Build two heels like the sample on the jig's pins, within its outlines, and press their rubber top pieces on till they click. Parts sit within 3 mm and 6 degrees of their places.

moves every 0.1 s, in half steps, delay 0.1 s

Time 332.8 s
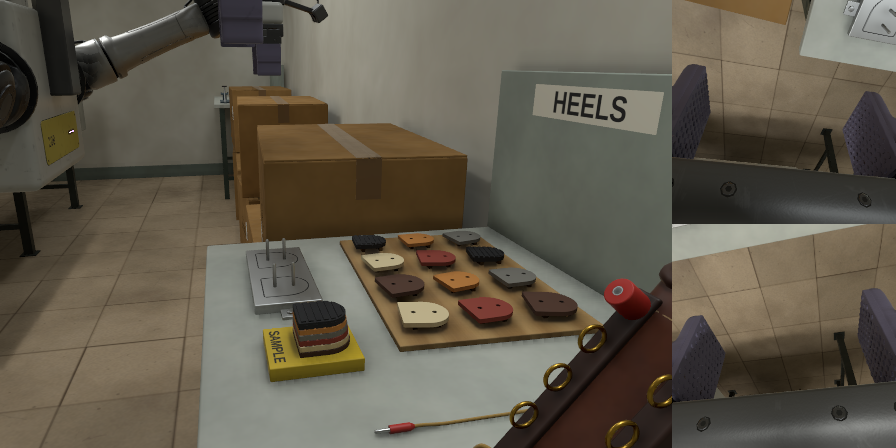C518 R472496393500600500521500402094e416475338 L467506486500600500522500402094e434472560

hold
R496518498
R490546497500504500500e504546483
R483574496500506500500e504570477
R483592496500506500500
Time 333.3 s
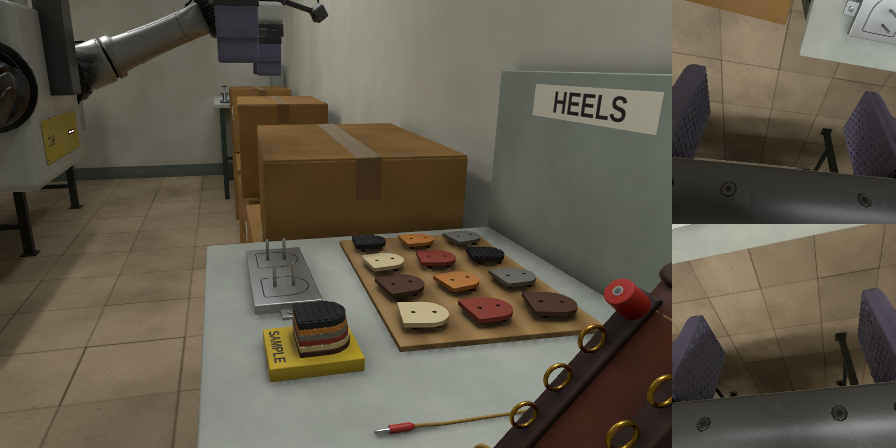C518 R471503392500600500520500402094e416479337 L467506486500600500522500402094e434472560

R485590495500504500500
R488580497500504500500
R492554499
R498524498500502500500
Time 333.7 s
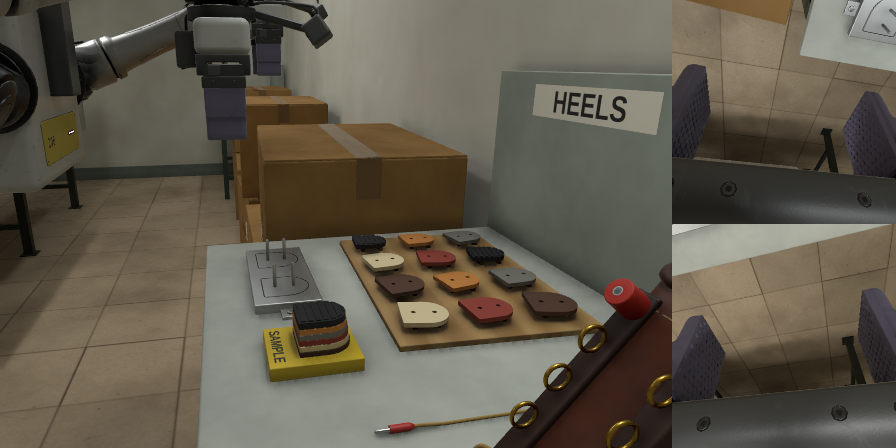C518 R468521392500600500516500401094e415491333 L467506486500600500522500402094e434472560

hold
R500498500
hold
B500497505
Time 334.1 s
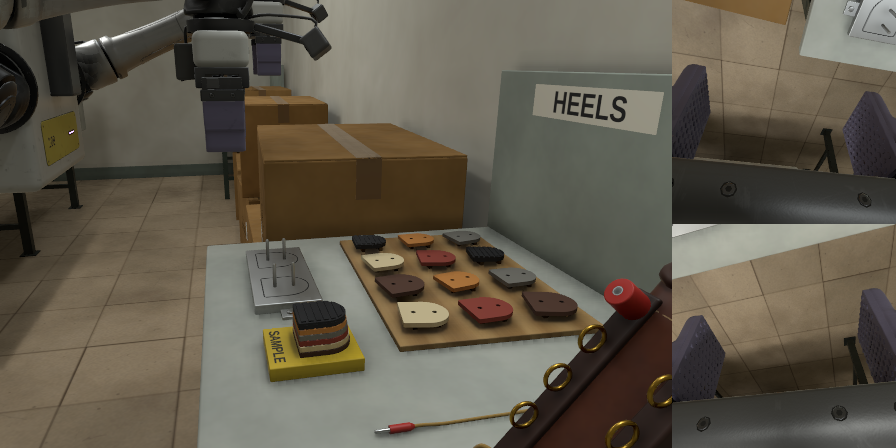C518 R467522392500600500516500401094e414493332 L467506486500600500522500402094e434472560

R500500500 B500491519
B500482537
B499474552
B498468562
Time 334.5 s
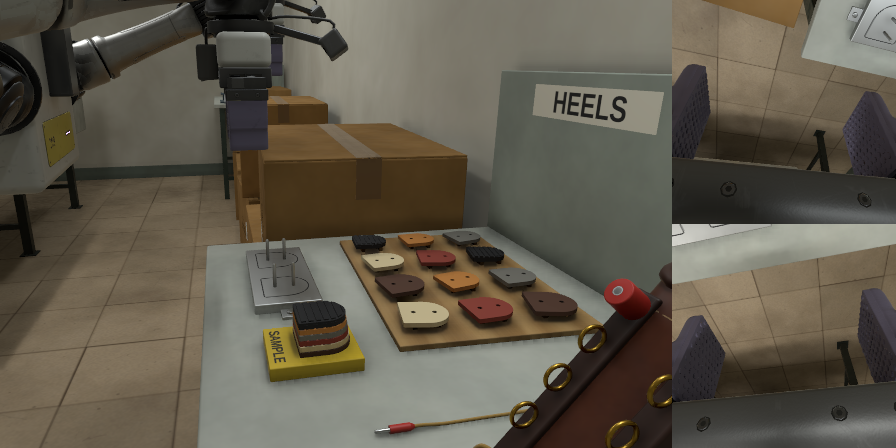C518 R474522396500600500523500403094e423493332 L467506490500600500529500404094e430472561

B497466565
B496468563
B495474553
B495482539
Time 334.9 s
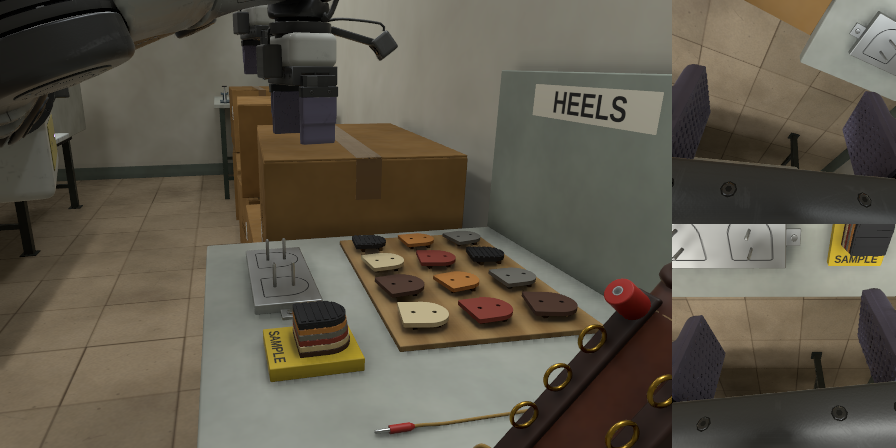C518 R489522405500600500541500409094e450493333 L464506496500600500546500411094e415472559

B497491520
hold
hold
hold
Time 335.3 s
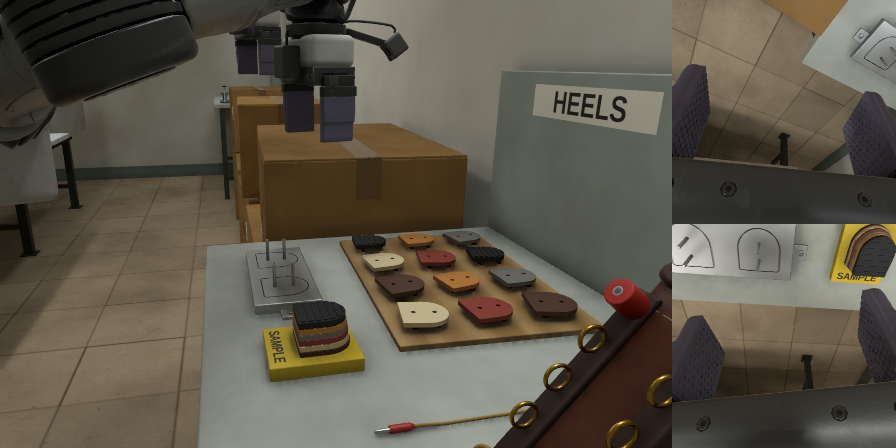C518 R492522408500600500546500411094e460493335 L462506498500600500551500414094e408472558

hold
hold
hold
hold
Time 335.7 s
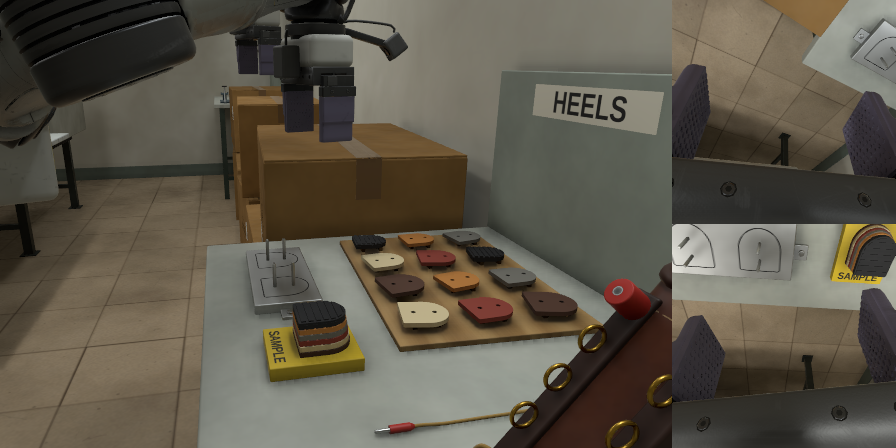C518 R491522408500600500545500411094e459493335 L462506498500600500551500414094e408472558

R531504496500508500475
R563510491500514500500
R587520486500516500500
R597530486500516500500
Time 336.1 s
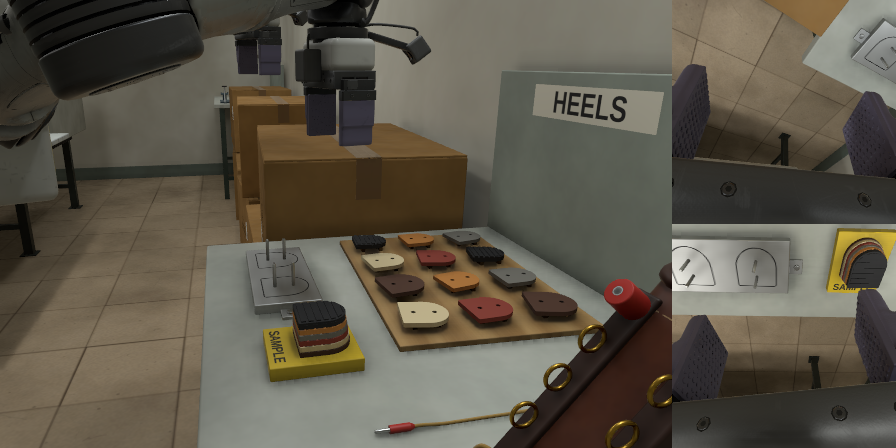C518 R500524407500600500540500408085e461492336 L462506498500600500551500414094e408472558

R597542486500518500500
R595550485500518498500e531508529
R591558487500518498500e532512531
R589562486500518500500e533508536
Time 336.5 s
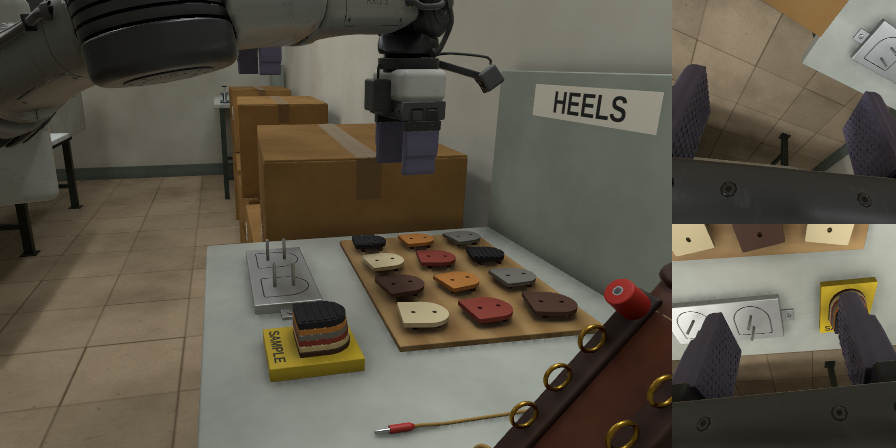C518 R521533404500600500527500404069e466491342 L462506498500600500551500414094e408472558

R586564488500516498500
R584568487500516498500
R582570489500518498500e538524545
R580572488500518500500
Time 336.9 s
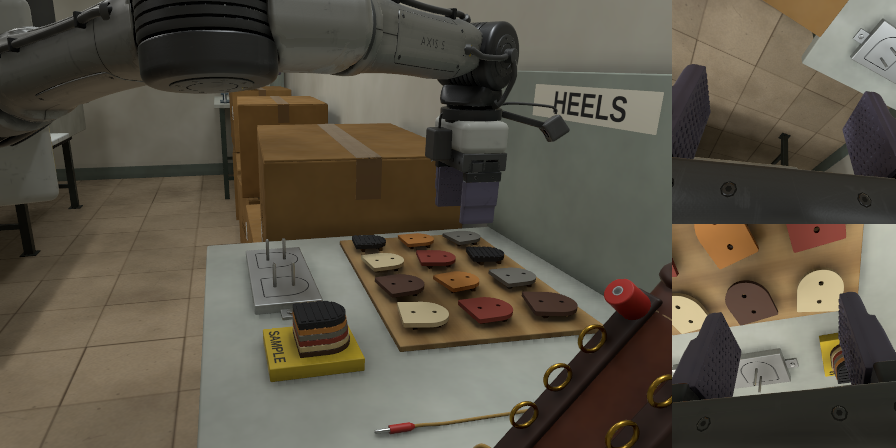C518 R539547401500600500515500401069e473493350 L462506498500600500551500414094e408472558

R580574488500518500500
R580570490500518498500
R572564491500516498500
R559554492498516498500
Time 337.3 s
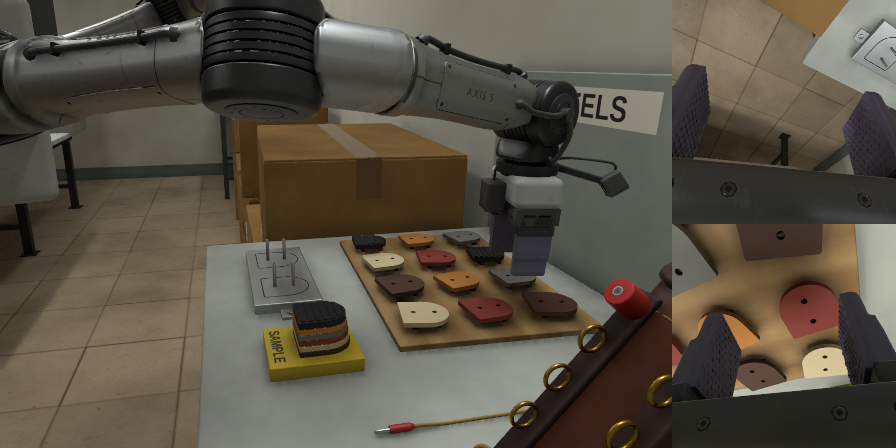C518 R556562398499600500502500400069e482499363 L462506498500600500551500414094e408472558

R534532495
R512510501500504498500
hold
hold
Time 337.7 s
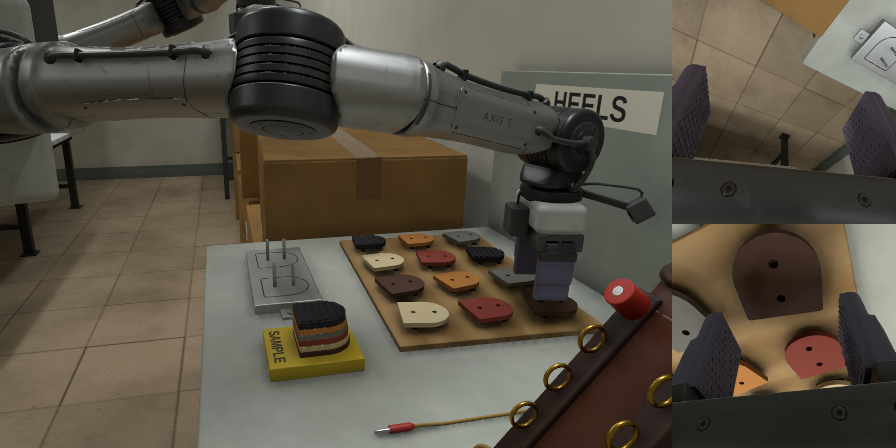C518 R561567398500600500496500400069e486504371 L462506498500600500551500414094e408472558

R508516500
R516532501500502500500
R514536503
R508528502
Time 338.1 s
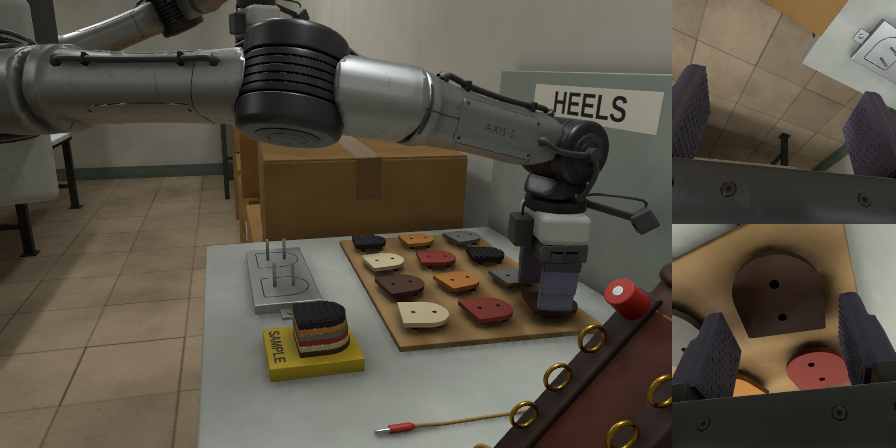C518 R564571398500600500495500400069e487506374 L462506498500600500551500414094e408472558

R504516499
hold
hold
hold
R500500500500500500460
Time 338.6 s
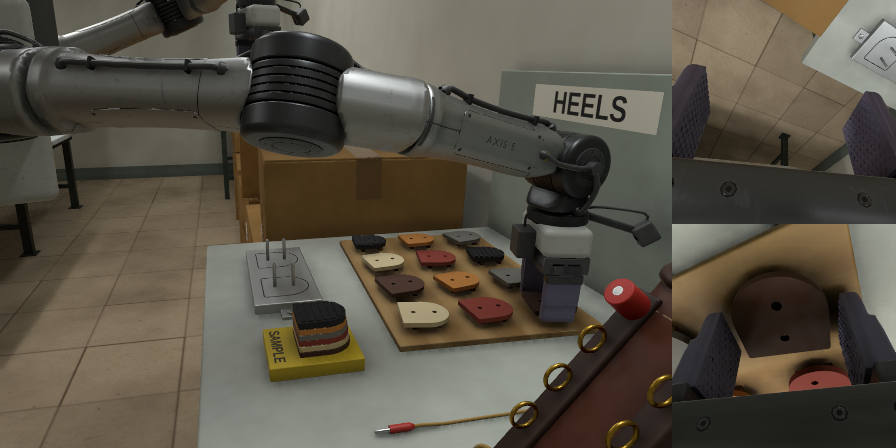C518 R564574398500600500495500400069e488509376 L462506498500600500551500414094e408472558

R500500500500500500460
R500500500500500500460
R500500500500500500460
R500500500500500500460
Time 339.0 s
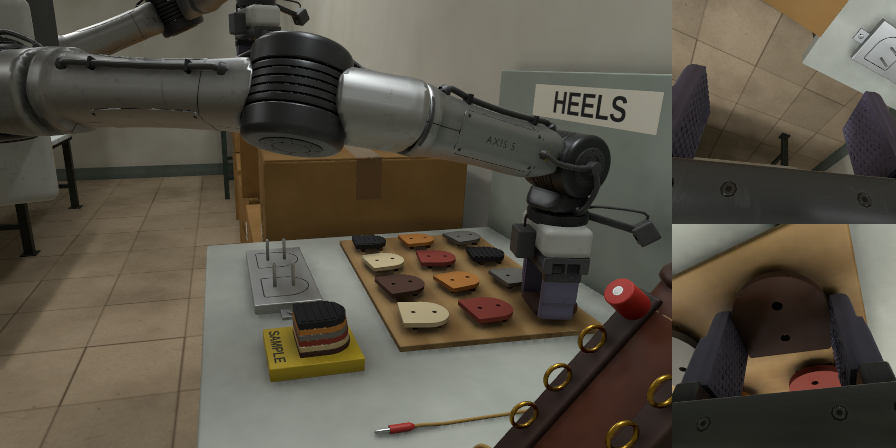C518 R564574398500600500495500400057e488509376 L462506498500600500551500414094e408472558

R500500500500500500490
R487486503500500500490e493480484
R464464507500500500490
R437452509500498500500
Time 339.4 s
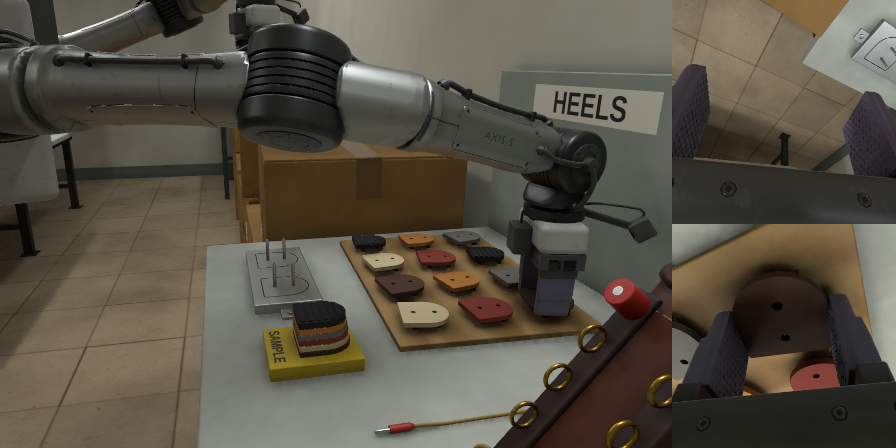C518 R562572399500600500495500400056e488507375 L462506498500600500551500414094e408472558

R414456512500494502500
R396464517500492502500
R389472521500490500500
R389480521502490500500e453492431
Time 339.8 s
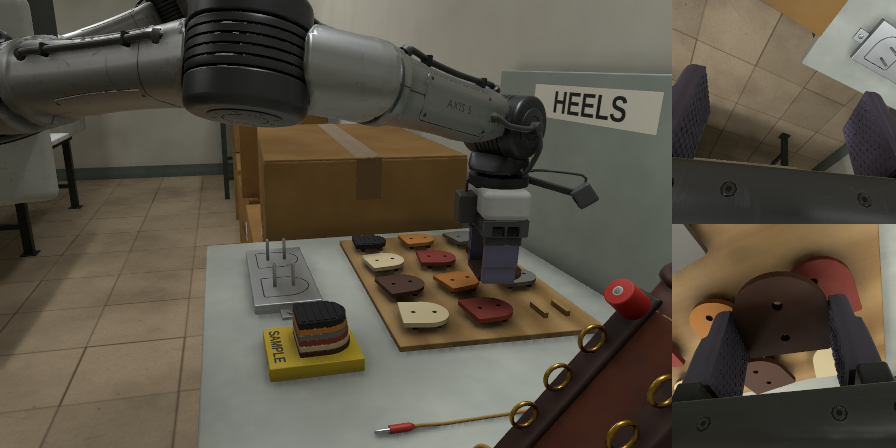C518 R544564402501600500499500400056e480500358 L462506498500600500551500414094e408472558

R388486519502490502500
R388490519500490502500
R387494521500490502500
R387498521500490502500
